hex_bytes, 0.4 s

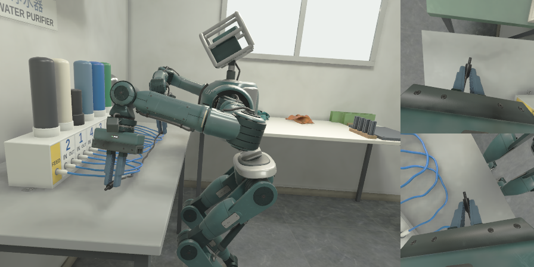R -152 275 1151, 8 96 26, 94 1 -34, 12. L -193 271 587, -8 96 -25, -98 -4 18, 12. Base. Camera 363, 2 23 97, 100 -7 0

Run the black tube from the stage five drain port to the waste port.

9C77DE7138CF80D569FF857A6FD60B76A7F99FFFF3800800800
